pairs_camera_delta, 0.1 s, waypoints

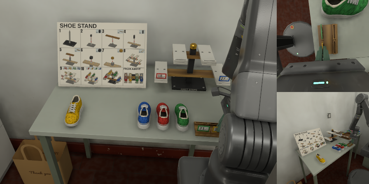R 302 134 912, -26 76 60, 8 -60 80, 2. Base. Camera 687, 0 -80 -60

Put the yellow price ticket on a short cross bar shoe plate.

position x=+0 y=-12 z=-7 rotation rx=+0.0 ry=-0.6 rz=-0.1 grip=-2 | base forward=+0 left=+0 turn_left=+0.0
